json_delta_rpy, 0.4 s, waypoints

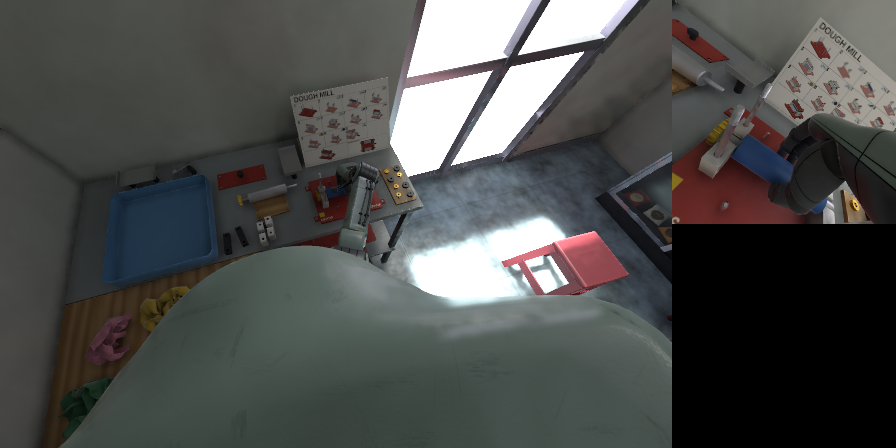R 664 -269 855, 0 1 -100, 100 -6 0, 36, tips 20 29 148, 31 84 150, 8 84 150, -13 52 68. Base. Camera 90 -22 1751, 43 -15 -89, -34 -94 0

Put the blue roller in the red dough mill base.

{"arm": {"position": {"x": -1.0, "y": 0.3, "z": -1.1}, "rotation": {"roll": -0.1, "pitch": -0.4, "yaw": 0.5}, "grip": 0.35, "thumb": {"thumb_x": 0.0, "thumb_y": -2.5, "thumb_z": 0.1}, "index": {"index_x": 0.1, "index_y": 1.8, "index_z": 0.1}, "middle": {"middle_x": 0.2, "middle_y": 2.5, "middle_z": 0.2}, "ring": {"ring_x": 0.0, "ring_y": 0.1, "ring_z": 0.0}}, "base": {"forward": 0.3, "left": 0.0, "turn_left": 0.0}}
